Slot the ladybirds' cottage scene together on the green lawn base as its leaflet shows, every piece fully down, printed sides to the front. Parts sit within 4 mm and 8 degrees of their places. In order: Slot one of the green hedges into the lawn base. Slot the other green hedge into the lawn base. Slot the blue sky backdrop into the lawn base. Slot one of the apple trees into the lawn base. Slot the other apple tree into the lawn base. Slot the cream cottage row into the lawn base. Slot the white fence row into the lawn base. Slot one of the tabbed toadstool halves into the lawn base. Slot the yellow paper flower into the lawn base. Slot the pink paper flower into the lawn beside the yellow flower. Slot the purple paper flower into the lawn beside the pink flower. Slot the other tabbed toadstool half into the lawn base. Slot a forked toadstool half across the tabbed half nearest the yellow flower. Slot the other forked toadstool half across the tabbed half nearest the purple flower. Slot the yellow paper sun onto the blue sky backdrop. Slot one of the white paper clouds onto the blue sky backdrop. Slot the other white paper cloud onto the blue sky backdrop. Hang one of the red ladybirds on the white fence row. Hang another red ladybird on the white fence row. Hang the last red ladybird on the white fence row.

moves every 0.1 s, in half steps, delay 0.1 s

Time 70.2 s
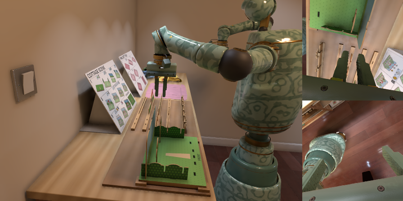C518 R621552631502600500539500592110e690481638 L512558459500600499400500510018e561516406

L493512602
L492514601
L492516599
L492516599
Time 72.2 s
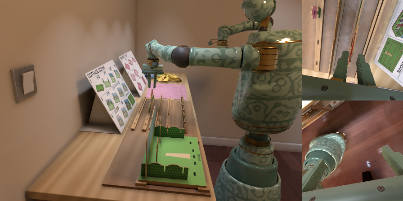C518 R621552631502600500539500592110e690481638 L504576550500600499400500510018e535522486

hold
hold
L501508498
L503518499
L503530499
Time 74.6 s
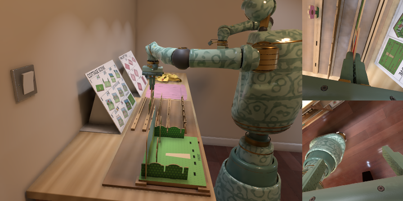C518 R621552631502600499539500592110e690481638 L504577550500600499400500510002e535523486

L500456500
L500472500
L502486501
hold
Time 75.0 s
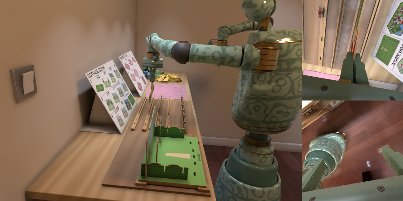C518 R621552631502600499539500592110e690481638 L504567550500600499400500510002e535517486

hold
L501500498
L501498498
L505488498
L515478496
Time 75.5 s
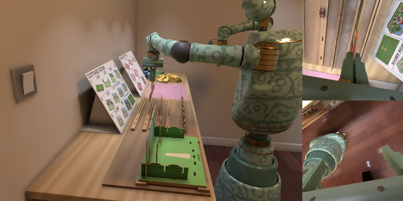C518 R621552631502600499539500592110e690481638 L504566550500600499401500510002e535517486

L531474483
L547474466
L552476440
L549480416
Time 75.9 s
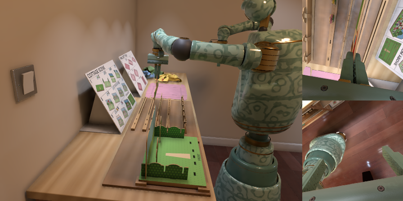C518 R621553631502600499539500592110e690481638 L512561545499600500401499510002e533513479

L539484404
L529488397
L521492396
L515490393
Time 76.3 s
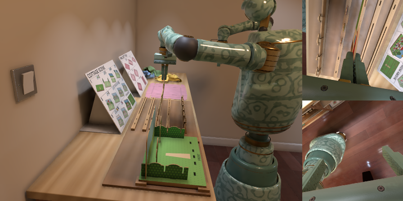C518 R621552631502600499539500592110e690481638 L519558524499600500401499510002e533511457

L511490394
L506492394
L504492393
L503490392
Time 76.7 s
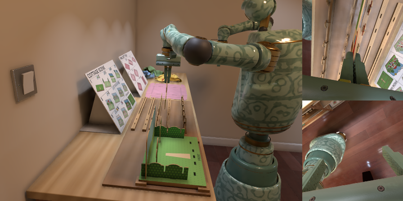C518 R621552631502600499539500592110e690481638 L522556500499600500400499510002e539511435

L502490394
L500490393
L498490393
L497490394
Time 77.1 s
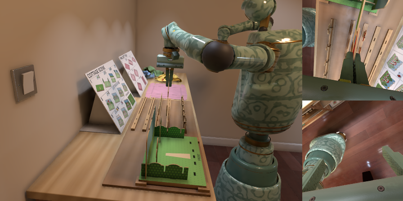C518 R621552631502600499539500592110e690481638 L522554477499600500400499510002e551512416

L496492394
L494492393
L494490393
L494490393
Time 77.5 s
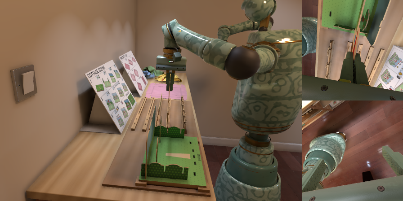C518 R621552631502600499539500592110e690481638 L521552454500600499401500510002e565514403

L492496392
L493504395
L492514401
L492526412
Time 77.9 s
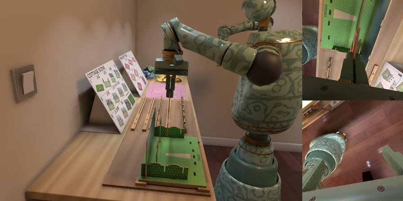C518 R621552631502600499539500592110e690481638 L519552431500600499400500510002e577517396

L496542439
L497550466
L498542484
L500530496
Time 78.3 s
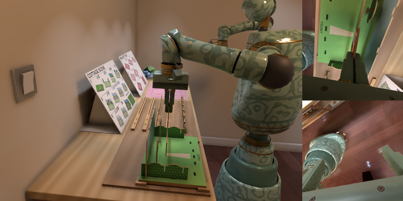C518 R621552631502600499539500592110e690481638 L518562420501600499401501510002e583518393

L500514500
hold
hold
L500514500
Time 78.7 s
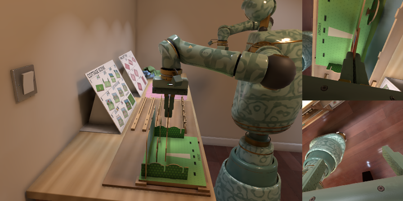C518 R621552631502600500539500592110e690481638 L518565420500600499400500510002e584518393

L500530500
L500526500
L503516499
L503514499
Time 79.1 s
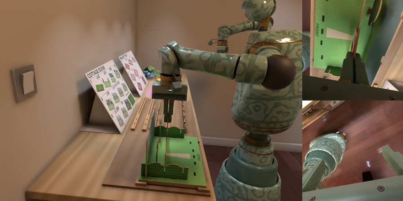C518 R621552631502600500539500592110e690481638 L518570420500600499401501510002e584518393

L500516500
L500522500
L501530498
L501534498
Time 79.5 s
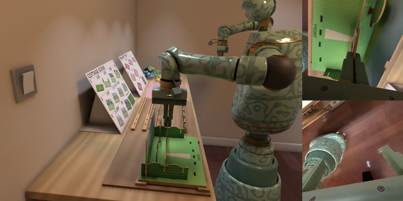C518 R621552631502600500539500592110e690481638 L518574420501600499401501510002e584519393

Re502500501 L501532498e500510500
L500524500
L500518500
L503512499
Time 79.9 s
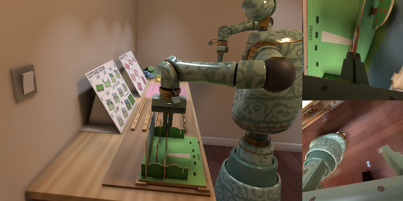C518 R621552631502600500539500592110e690481638 L518581420500600499401501510002e584520393

hold
hold
L500502500498502499500
hold
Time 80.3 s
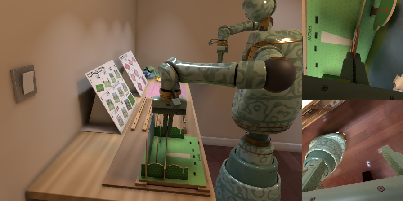C518 R621552631502600499539500592110e690481638 L518581420500600499401500510002e584520393

L501502498498500499515
hold
hold
hold
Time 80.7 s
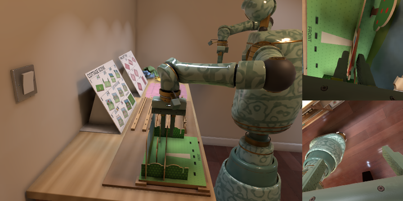C518 R621552631502600499539500592110e690481638 L518582420501600499401501510017e584520393

hold
hold
L502486501
L501472503
L501454503
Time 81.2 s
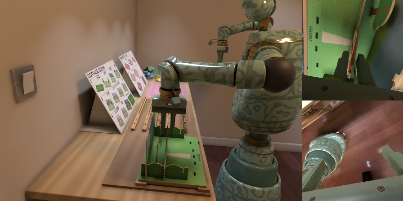C518 R621552631502600500539500592110e690481638 L519580420501600498401501511017e584520393

L501444509
L501448529
L499460552
L498476575
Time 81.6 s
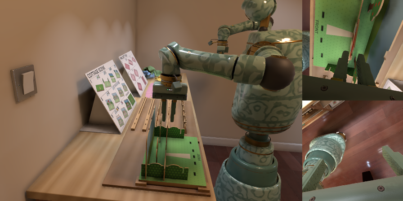C518 R621552631502600500539500592110e690481638 L519569424500600498401500510017e583519393

L498492595
L500506602
L500512602
L500516602
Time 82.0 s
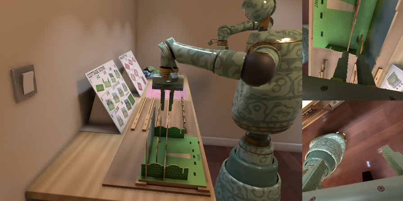C518 R621552631502600500539500592110e690481638 L518568445500600498401500510017e573517398

L500518602
L498520601e439490546
L500518602e437490556
L498516601502500501500
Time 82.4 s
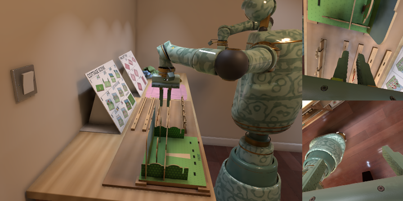C518 R621552631502600500539500592110e690481638 L518572468500600498401500510017e559516407

L498518601
L500518602
L501518600
L500518602
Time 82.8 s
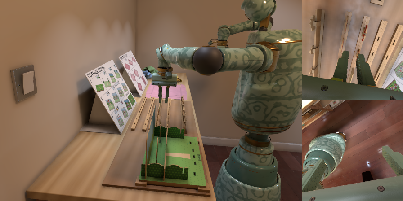C518 R621552631502600500539500592110e690481638 L518576490500600498401501510017e546516423

L498518601
L498516601
L498516601
L499518600
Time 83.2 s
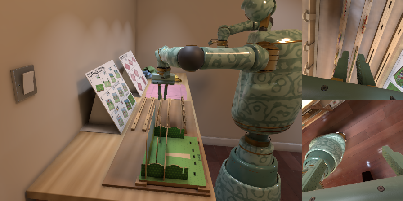C518 R621552631502600500539500592110e690481638 L517581513501600498401501510017e536518442

L499518600
L496520601
L498522597
L498522582503500503500
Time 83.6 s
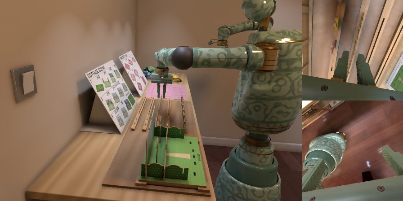C518 R621552631502600500539500592110e690481638 L517585535501600498401501510017e532520464

L498522566
L496520544
L497516523
L499510508
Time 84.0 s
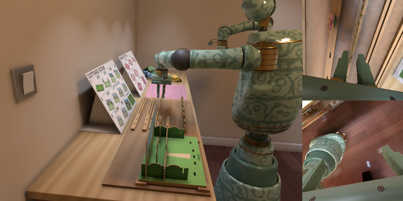C518 R621553631502600500539500592110e690481638 L517590548500600499401500510017e534524479

hold
hold
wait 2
L499498497
L497498497
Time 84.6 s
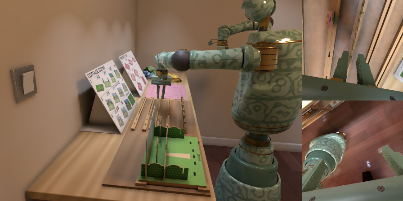C518 R621552631502600499539500592110e690481638 L517591549499600499401499510017e534525480

hold
hold
hold
L503506499
L504516500
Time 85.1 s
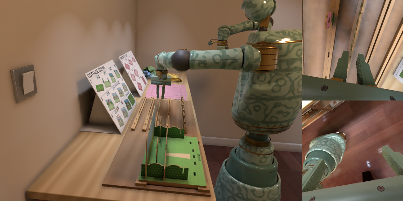C518 R621552631502600499539500592110e690481638 L516591549499600499401499510017e534525480

L502524501
L500526500
L503522499
L501514498500500500500
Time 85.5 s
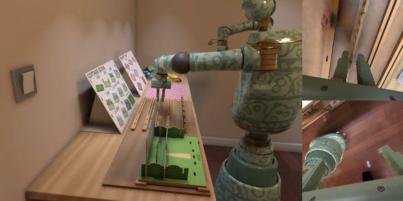C518 R621553631502600499539500592110e690481638 L517597549499600499401500510017e534528480

L500508500
hold
hold
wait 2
L501498498500500500483
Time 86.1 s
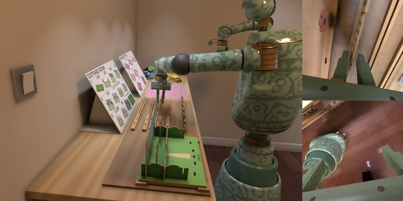C518 R621552631502600499539500592110e690481638 L517598549499600499401500510017e534529481

hold
hold
hold
hold
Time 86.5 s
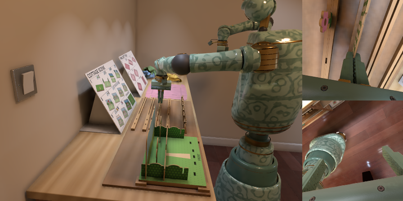C518 R621552631502600499539500592110e690481638 L517598549500600499401500510002e534529481

hold
L500488500
L500476500500500500500
L500458500
L500444500
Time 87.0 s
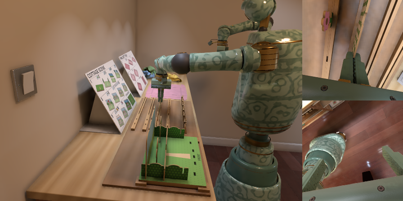C518 R621552631502600499539500592110e690481638 L517596549500600499401500510002e534528480

L502440501
L502442501
L503454499
L503470499
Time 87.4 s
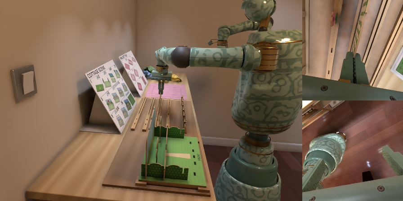C518 R621552631502600499539500592110e690481638 L517583549499600499401499510002e533521480

L500486500
hold
hold
hold
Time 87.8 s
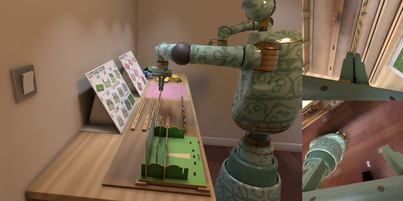C518 R621552631502600499539500592110e690481638 L517579549500600499401500510002e533518479

hold
hold
L502500501
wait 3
L502488494
L503476488
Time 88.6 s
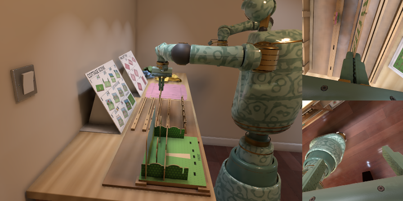C518 R621552631502600499539500592110e690481638 L517579549500600499401500510002e533518480

L504470469
L508468447
L509470423
L512476407499500497500
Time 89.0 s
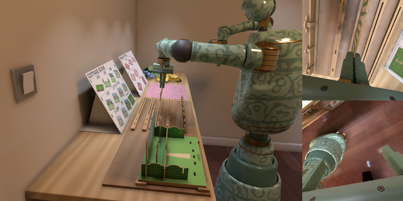C518 R621553631502600499539500592110e690481638 L518573540499600500401499510002e533514472

L511484398
L511488398
L513490399
L512492396
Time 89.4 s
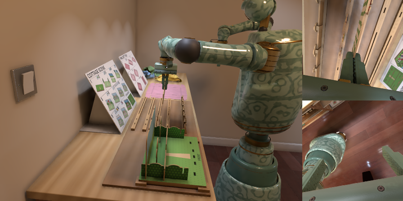C518 R621552631502600499539500592110e690481638 L520569518499600500401499510002e534512451

L512492396
L512492396
L513492394
L513492394
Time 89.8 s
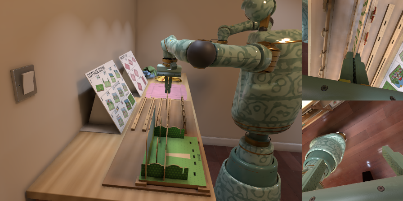C518 R621552631502600499539500592110e690481638 L523567496500600500401500510002e542512430

L512492396
L512492396
L512492396
L514492397
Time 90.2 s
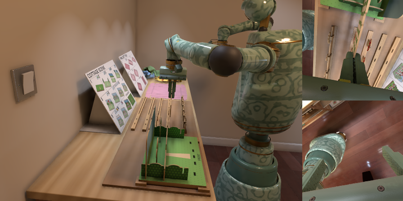C518 R621552631502600499539500592110e690481638 L526566473500600500401500510002e555514411

L512492396
L512492396
L512494396
L512494396
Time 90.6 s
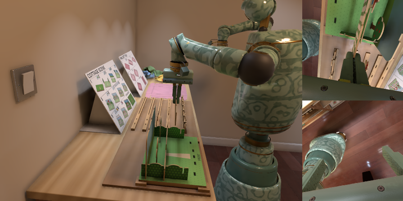C518 R621552631502600499539500592110e690481638 L528564451500600499401500510002e572517398

L513498394
Re500498500 L514506397e569520477
L511518404e563522481
L508530421e551518487
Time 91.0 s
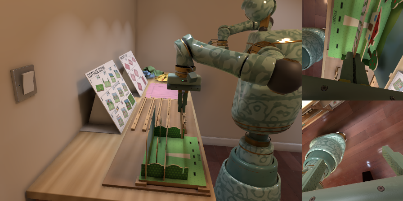C518 R621552631502600499539500592110e690481638 L531564428500600500401500510002e589520391

Re500502500 L507544444e535518493
L504550471
L501542487499500502500
L502528496
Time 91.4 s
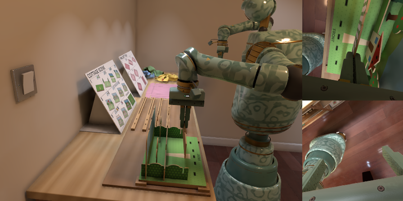C518 R621552631502600500539500592110e691481638 L532574418501600499401501510002e597524389

L500512500
hold
L500500500
hold
L502502501
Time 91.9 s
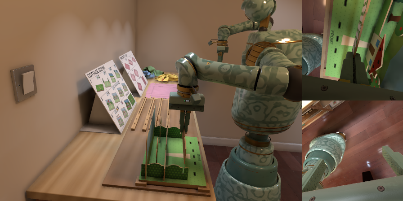C518 R621552631502600500539500592110e690481638 L532577418500600499401500510002e597525389

L501514503
L498526504
L499524502
L502518501
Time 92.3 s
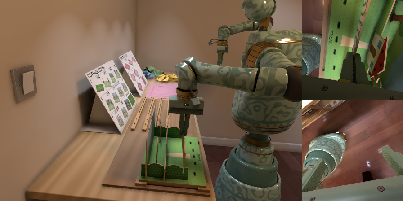C518 R621552631502600499539500592110e690481638 L532581419500600499401501510002e597525389

L503514499
L500514500
L500524500e499508502
L500532500e499510502
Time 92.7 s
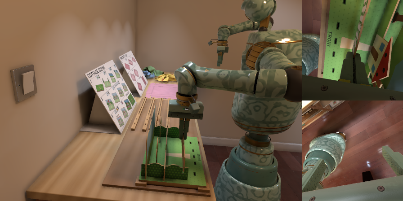C518 R621552631502600500539500592110e690481638 L532585419500600499401500510002e597525389

L501532498e499508502
L501532498
L500526500
L500518500
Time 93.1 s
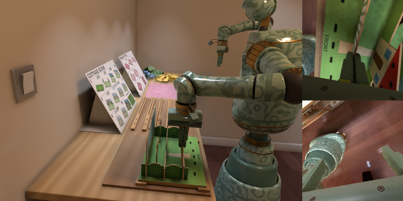C518 R621552631502600499539500592110e690481638 L532592419500600499401501510002e597526390

L501510498
L503502499
hold
hold
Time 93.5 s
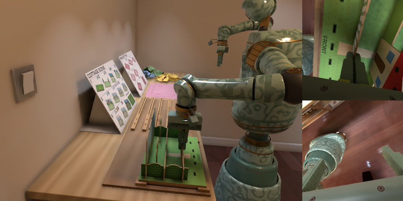C518 R621552631502600499539500592110e690481638 L532594419500600500401500510002e597527390

L500502500500500500515
hold
hold
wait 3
L500486500
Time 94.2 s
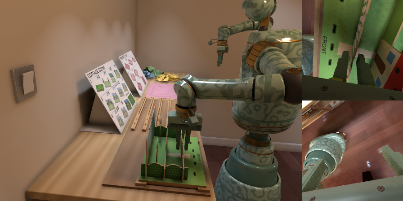C518 R621552631502600500539500592110e690481638 L532594419500600500401500510017e597527390

L502470501
L499454506
L495442517
L486440542
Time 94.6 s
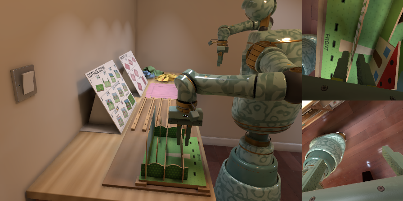C518 R621552631502600500539500592110e690481638 L532588419500600499401500510017e597526390

L477448564
L471460583
L469472593
L466480599
